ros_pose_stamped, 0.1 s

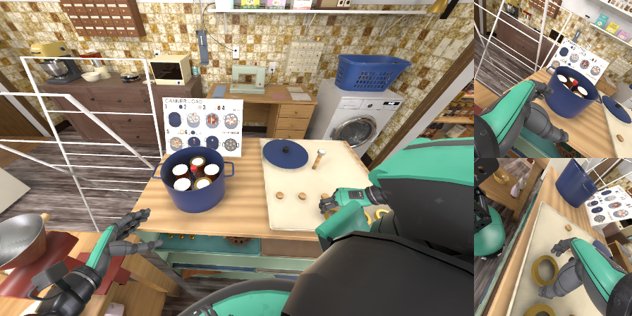R 131 -524 36, 3 -4 -100, 76 64 0, 78, tips 15 0 125, 23 93 125, 6 93 125, -10 40 66, -21 39 59. L 354 56 169, 11 -88 -47, -99 -13 0, 90, tips 15 6 124, 21 -100 125, 4 -100 125, -13 -100 122, -28 -100 105. Base. Head -32 42. Camera 76 -43 598, 62 -39 -68, -52 -85 1
right_pose: {position: {x: 0.1307, y: -0.5238, z: 0.0363}, orientation: {x: 0.421, y: 0.907, z: -0.010, w: 0.021}}
right_gripper: {position: 0.0780}
right_thumb: {thumb_x: 0.0149, thumb_y: -0.0002, thumb_z: 0.1247}
right_index: {index_x: 0.0234, index_y: 0.0928, index_z: 0.1254}
right_middle: {middle_x: 0.0063, middle_y: 0.0928, middle_z: 0.1254}
right_ring: {ring_x: -0.0099, ring_y: 0.0403, ring_z: 0.0657}
right_little: {little_x: -0.0210, little_y: 0.0386, little_z: 0.0594}
left_pose: {position: {x: 0.3537, y: 0.0557, z: 0.1690}, orientation: {x: 0.644, y: -0.566, z: 0.385, w: 0.341}}
left_gripper: {position: 0.0905}
left_thumb: {thumb_x: 0.0151, thumb_y: 0.0056, thumb_z: 0.1241}
left_index: {index_x: 0.0209, index_y: -0.0998, index_z: 0.1254}
left_middle: {middle_x: 0.0038, middle_y: -0.0999, middle_z: 0.1251}
left_ring: {ring_x: -0.0129, ring_y: -0.1000, ring_z: 0.1218}
left_little: {little_x: -0.0278, little_y: -0.0999, little_z: 0.1047}
base: {forward: 0.0000, left: 0.0000, turn_left: 0.000}
head: {pan: -0.550, tilt: 0.739}

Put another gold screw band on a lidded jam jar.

right_pose: {position: {x: 0.1311, y: -0.5243, z: 0.0212}, orientation: {x: 0.421, y: 0.907, z: -0.010, w: 0.021}}
right_gripper: {position: 0.0573}
right_thumb: {thumb_x: 0.0148, thumb_y: 0.0105, thumb_z: 0.1247}
right_index: {index_x: 0.0234, index_y: 0.0805, index_z: 0.1254}
right_middle: {middle_x: 0.0063, middle_y: 0.0806, middle_z: 0.1254}
right_ring: {ring_x: -0.0099, ring_y: 0.0404, ring_z: 0.0655}
right_little: {little_x: -0.0207, little_y: 0.0386, little_z: 0.0594}
left_pose: {position: {x: 0.3540, y: 0.0554, z: 0.1689}, orientation: {x: 0.644, y: -0.566, z: 0.385, w: 0.341}}
left_thumb: {thumb_x: 0.0151, thumb_y: 0.0057, thumb_z: 0.1241}
left_index: {index_x: 0.0208, index_y: -0.0988, index_z: 0.1255}
left_middle: {middle_x: 0.0037, middle_y: -0.1000, middle_z: 0.1252}
left_ring: {ring_x: -0.0129, ring_y: -0.1005, ring_z: 0.1218}
left_little: {little_x: -0.0278, little_y: -0.1000, little_z: 0.1049}
base: {forward: 0.0000, left: -0.0001, turn_left: 0.000}
